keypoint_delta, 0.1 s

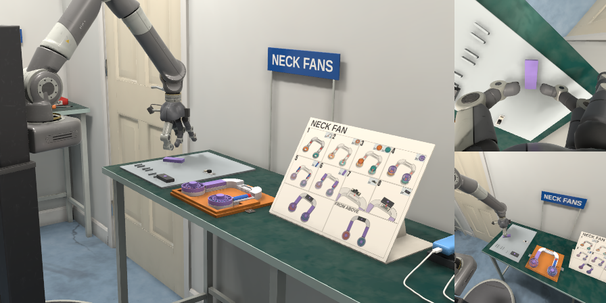R -197 515 2141, 0 100 0, 34 0 94, 36, tips 0 -31 158, 30 125 157, 0 28 160, -30 124 158. Camera 1378, 0 24 97, 100 -1 0

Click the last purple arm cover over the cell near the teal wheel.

R499508503501500500499500500t500501500i500500500m500500500r500501499
